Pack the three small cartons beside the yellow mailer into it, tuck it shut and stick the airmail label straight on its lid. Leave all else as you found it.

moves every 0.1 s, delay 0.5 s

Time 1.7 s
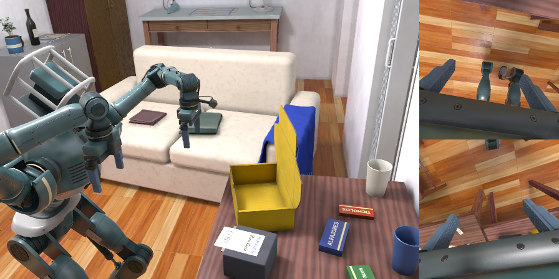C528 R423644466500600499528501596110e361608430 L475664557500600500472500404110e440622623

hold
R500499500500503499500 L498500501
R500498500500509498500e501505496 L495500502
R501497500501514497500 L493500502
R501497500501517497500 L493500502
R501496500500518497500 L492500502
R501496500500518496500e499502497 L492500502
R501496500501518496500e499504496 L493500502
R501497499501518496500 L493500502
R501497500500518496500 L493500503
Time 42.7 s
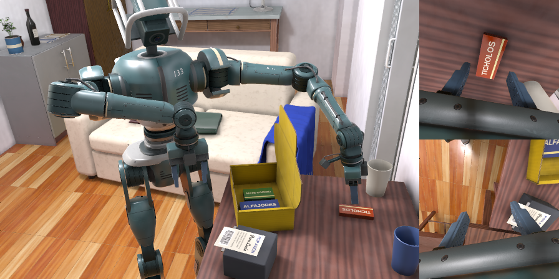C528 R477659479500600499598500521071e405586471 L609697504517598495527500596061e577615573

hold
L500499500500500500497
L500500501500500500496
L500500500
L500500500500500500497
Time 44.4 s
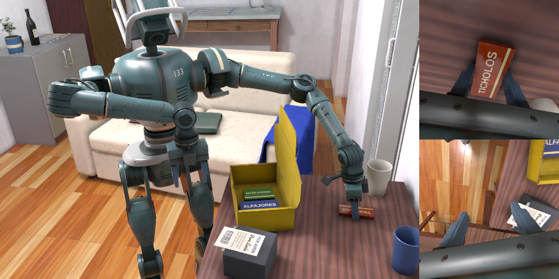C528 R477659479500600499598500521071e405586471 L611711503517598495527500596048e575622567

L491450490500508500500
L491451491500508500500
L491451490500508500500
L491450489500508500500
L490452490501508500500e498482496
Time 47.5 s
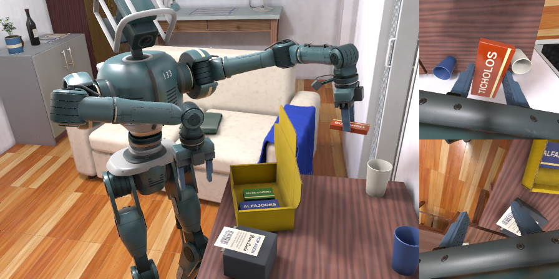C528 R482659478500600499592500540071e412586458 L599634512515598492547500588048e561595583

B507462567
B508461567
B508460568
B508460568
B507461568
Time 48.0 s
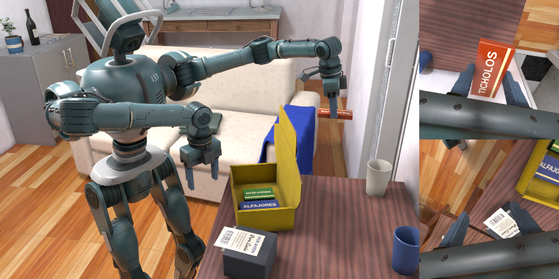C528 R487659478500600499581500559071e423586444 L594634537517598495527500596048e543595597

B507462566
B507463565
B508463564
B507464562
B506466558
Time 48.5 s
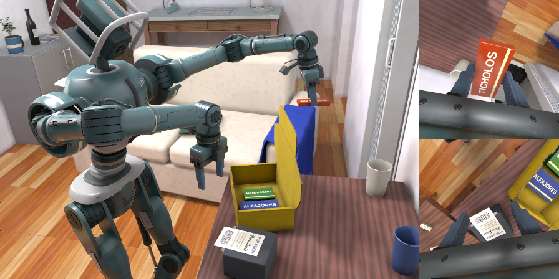C528 R493659480501600499563500578071e440586430 L582634564518598500502500600048e517595609

B506469554
B505471550
B505474545
B504477541
B504479536
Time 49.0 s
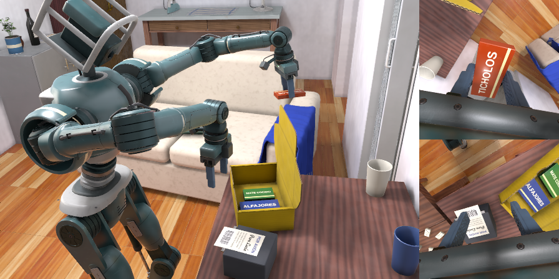C528 R498659482501600499545500589071e459586422 L567634583517598503480500598048e491595614

B503481532
B502485526
B501488520
B501492514
B501495509
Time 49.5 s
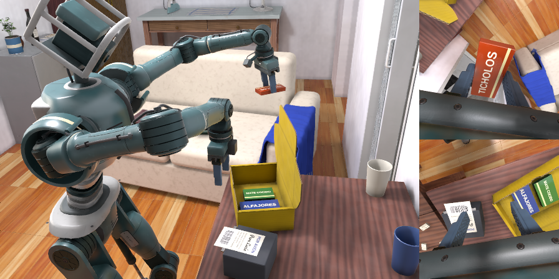C528 R502659486501600499527500596071e474586419 L549634598516598507462500592048e470595614

hold
hold
hold
R500499499500501500497 L499501498
R500494494502505500496 L496507486500502500500
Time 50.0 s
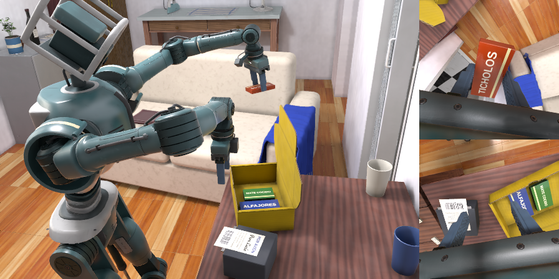C528 R503659487501600499519500598071e481586418 L541634603516598508454500589048e460595612

R501487488505510501497 L491514472500505500500
R505483483507514501500 L488519461500507500500
R510483480508516501497 L486522455500508500500
R516486481508517502500 L486524453500508500500
R521491483508517503497 L486525454500508500500e503502498
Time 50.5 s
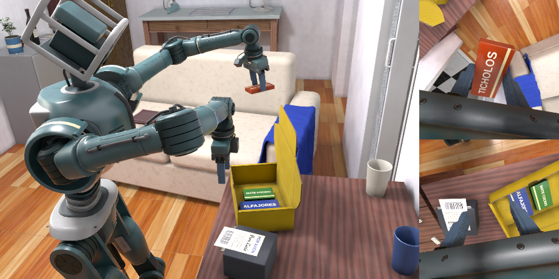C528 R503658487501600500520500598067e482586418 L541635602516598508454500589048e460595612

R526496487508517503500 L487526454500508499500
R528498489508517504497 L487527454501509499500
R529500491508517504500 L487528455500509500500
R529502493508517504497 L488528456500508500500
R530502493508517505500e502507500 L490528455500508500500
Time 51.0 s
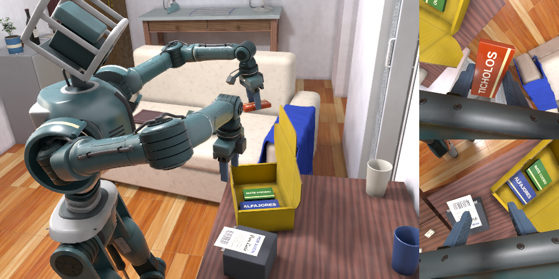C528 R508650478500599513546488588060e477585405 L534646580517598506467500594048e459599613

R529502492508516505497e503508501 L492528455500508500500
R530502492508516506500 L496528454499508501500
R530502493508516507497 L499527453499508501500
R530501493507516507500 L503526451499506501500e526509466
R529501493507516507497 L505525452500503500500e526508461
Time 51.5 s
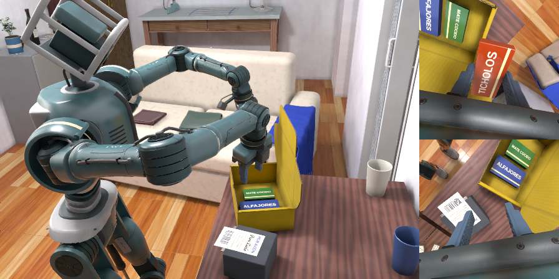C528 R522650473499596527570481569053e476591400 L528659558519598505480499598048e465602609

R529502492508515507500 L507524452500502500500
R529503493508515508497 L509524453
R530504494508515509500 L509520459
R529506497507515509497 L508515468
R521509500506512507500 L505507483
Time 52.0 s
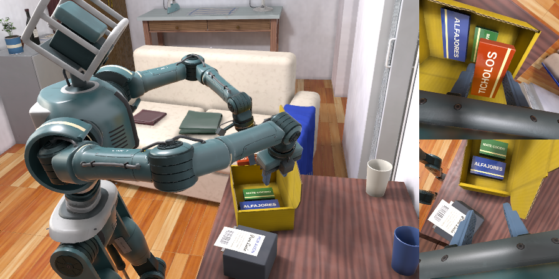C528 R539651469498591542590484540045e479596403 L527675531518598501494500600048e477607595

R514510504505510506497 L502503494
R508507503503506503500
R503503501501502501497
hold
R499500500500500500497
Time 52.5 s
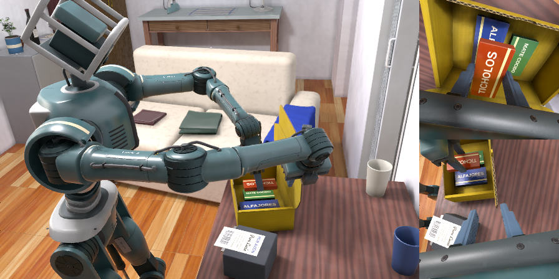C528 R554653466497584555599496512038e484604413 L532686510517598501496499600048e487613575

hold
R500499500500500500497
hold
R500500500
L500501500
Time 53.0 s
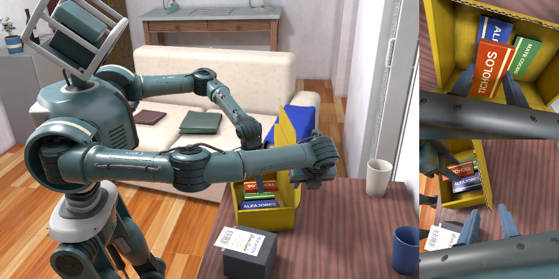C528 R557656467497581558600500506030e486608418 L532686509518598501496500600048e488614574

L499511500
L498522499
L499530500
L500531500e500514495
L500526500e500511495
L499519500e500508496
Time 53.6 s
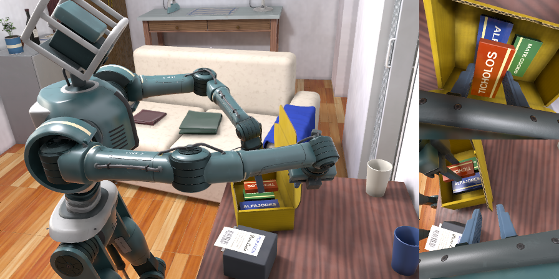C528 R557655467497581558600500506026e486608418 L532686509518598501496500600048e488614574

L499513500
L500510500500500500510
hold
L500502500
L500500500
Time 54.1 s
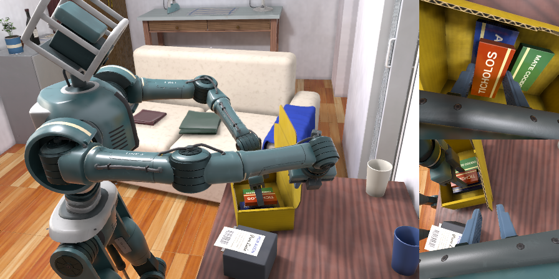C528 R557656467497581558600500506026e486608418 L532700509518598501496500600048e488621571

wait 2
L500484500
L500469500499499500500
L499460503496495500500
L498459507493490501468
L497463514491486502500
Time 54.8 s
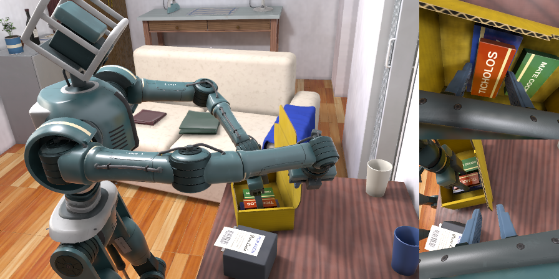C528 R557655467497581558600500506026e486608418 L532704509518598501496500600058e488623570

L496470520490484503500e487487534
L494476525489484504500e484490536
L494478527489484504500
L494481529490484504500
L494483530490485504500
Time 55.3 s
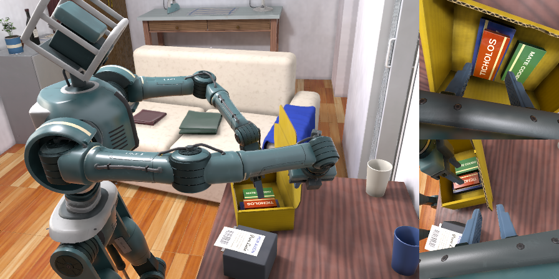C528 R557655467497581558600500506026e486608418 L531689510517598497488505599058e487616577

L494484532490485505500
L494485532490484506500
L496485532490485507500
L498485532490485507500
L500485533490485507500
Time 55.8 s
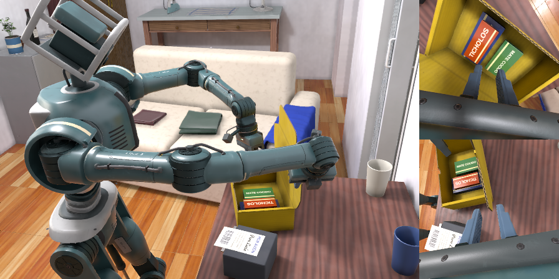C528 R557656467497581558600500506026e486608418 L528676523515597482459522589026e478612595

L501486532491485508500e480495517
L503485532491485508500
L506485532491485508500
L509486531491486509500
L513488530491487510500
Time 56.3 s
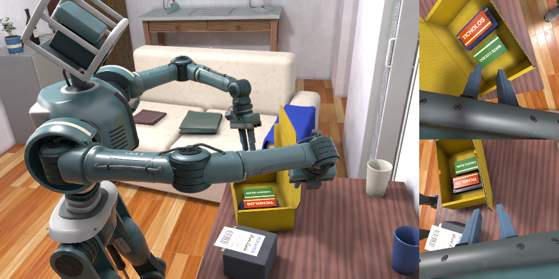C528 R557655467497581558600500506026e486608418 L526667541512594468434532568026e464612610

L518489528491486510500
L521491526491486510500
L525492522491486511500
L529494519491487511500
L533497516492487511500
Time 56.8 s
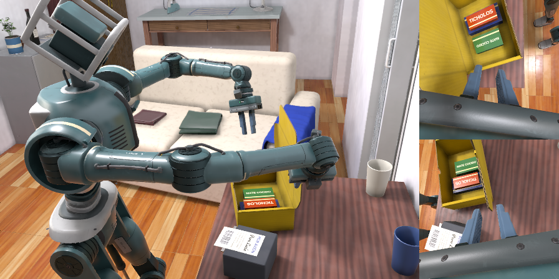C528 R557655467497581558600500506026e486608418 L528659558509589455414530541026e455611617

L532501512492488512500
L527506505493489511500
L519509499495491508500
L510506498497495504500
hold
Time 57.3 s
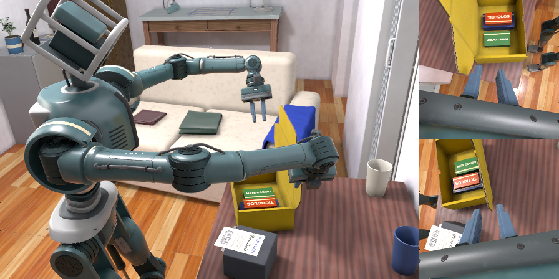C528 R557655467497581558600500505026e486608418 L540655571506581441402516513026e462612612

L501501500
hold
R500502501 L500502499
R500511508500501500500 L500510491501499500500
R499521515 L501520483e495506503
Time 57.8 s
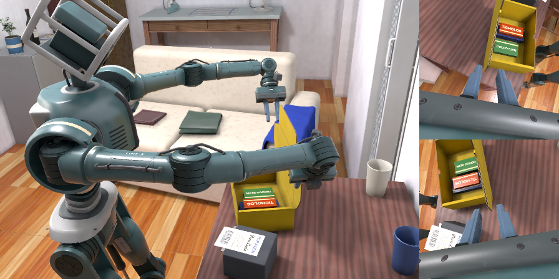C528 R557656467497581558600500505026e486608418 L551657574503574433400500495026e475614598

R499524517 L501522481500499500500e497506502
R500521515 L501518484
R500512509 L500511491
hold
R500500500 L500500499
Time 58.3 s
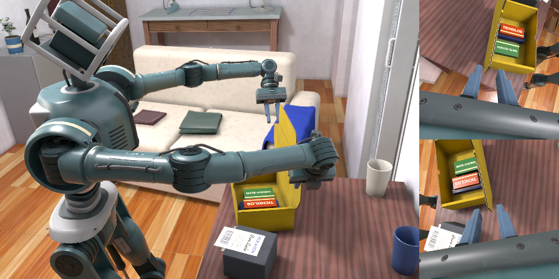C528 R557657469497581558600500505026e486609418 L552659572504575433400500495026e475615598

R500500500500500500474 L500499500500500500474
hold
R500500500
L500500500
hold
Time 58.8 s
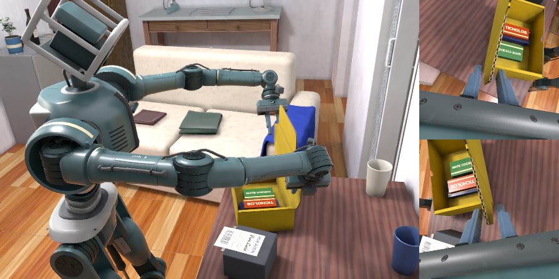C528 R557666475497581558600500505026e487613422 L552666566504575433400500494026e475618599

hold
hold
hold
R498500500500506500500 L498500499500495500500
R495500500500512500500 L495500499500489500500
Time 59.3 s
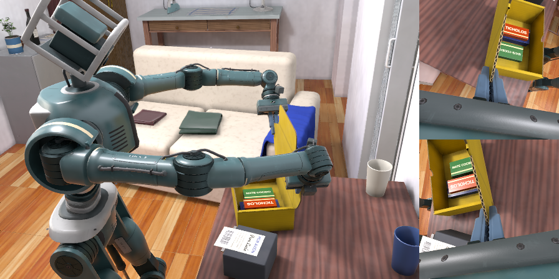C528 R557666475497581558600500505003e487613422 L552666566504575433400500494003e475618599

R493500500500516500500 L492500498500484500500
R492500501499518500500 L492500498500482500500
R492500502499519500500e491482477 L492500497500482500500
R491500502499518500500e491479482 L492500497500482501500
R491500503499518501500 L491500496500481501500
R492500504499519501500 L491500496500481501500
